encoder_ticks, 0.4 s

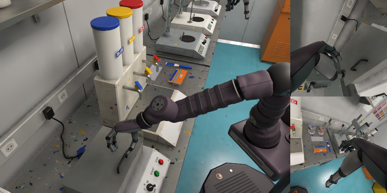R joints -64 21 -9 68 -38 84 51, 485 70 1455, 0 0 -100, 100 0 0, 114, tips 15 -24 137, 21 109 141, 4 109 141, -13 110 136, -28 111 118. L joints -9 -16 -77 112 -93 13 39, 162 826 1144, -25 39 -89, -71 -69 -11, 34, tips 15 -18 140, 21 -67 140, 4 -67 141, -12 -68 136, -27 -70 121. Torso joints 589. Camera -318 940 1839, 69 -31 -66, -41 -91 0
1320,2292,1944,2822,1620,3004,2625,114,15,-24,137,21,109,141,4,109,141,-13,110,136,-28,111,118,1943,1866,1174,3326,986,2197,2494,34,15,-18,140,21,-67,140,4,-67,141,-12,-68,136,-27,-70,121,589

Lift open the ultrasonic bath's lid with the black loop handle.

1320,2292,1944,2822,1621,3004,2625,114,15,-24,137,21,109,141,4,109,141,-13,110,136,-28,111,118,1879,1848,1102,3330,866,2197,2592,34,15,-18,140,21,-66,141,4,-66,141,-12,-68,136,-27,-70,121,590
